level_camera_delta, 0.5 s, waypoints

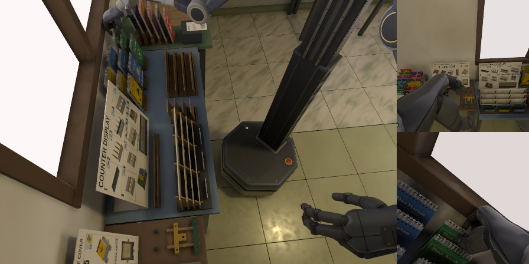R -408 761 967, -12 99 -2, -99 -13 -10, 0, tips 15 37 124, 16 57 124, 7 44 64, -10 41 57, -22 41 51. L 230 464 102, -29 83 48, 91 9 40, 57, tips 15 -11 124, 24 -82 125, 6 -83 125, -10 -40 66, -22 -39 60. Base. Camera 1750, -1 87 49, 100 1 0

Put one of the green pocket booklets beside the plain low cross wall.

R502494501501500492500t502519492i503484493m500501499r499502499l500500500 L500500500500500500501t500500500m500500500l500500500 B500500500
